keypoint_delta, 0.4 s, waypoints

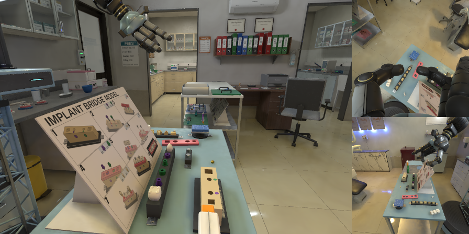R -89 -40 866, 65 73 21, 41 -10 -91, 28, tips 0 -27 158, 30 122 160, 0 24 160, -30 121 160. Camera 1224, 0 29 96, 100 1 0

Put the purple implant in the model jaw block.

R591608424463526488477518509t500500500i500503497m500500500r500504496
